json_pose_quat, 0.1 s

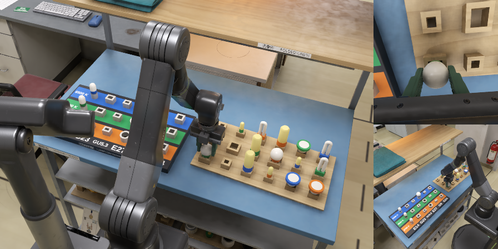R 500 -66 915, 0 0 -100, -4 -100 0, 43. Base. Camera -411 -335 1997, 66 25 -71, 36 -93 1
{"arm": {"position": [0.500, -0.066, 0.915], "rotation": [0.001, 1.000, -0.022, -0.001], "gripper": 0.043}, "base": [0.000, 0.000, 0.000]}

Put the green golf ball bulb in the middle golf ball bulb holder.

{"arm": {"position": [0.501, -0.066, 0.922], "gripper": 0.033}}
